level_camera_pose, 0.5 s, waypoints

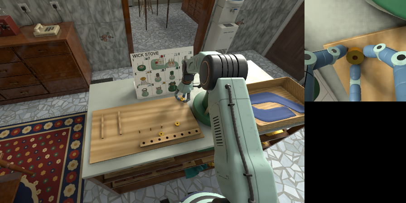R 203 687 604, 0 100 -1, -51 -1 -86, 30, tips 0 -24 146, 20 11 146, -19 11 146. Base. Head -12 50. Camera 1534, 0 77 64, 100 0 0
R551672401500600499449499414030t500500500i500500500m500500500 B500500500 E500500

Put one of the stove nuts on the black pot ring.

R551672401500600499449499414008t500509498i490494496m511493496
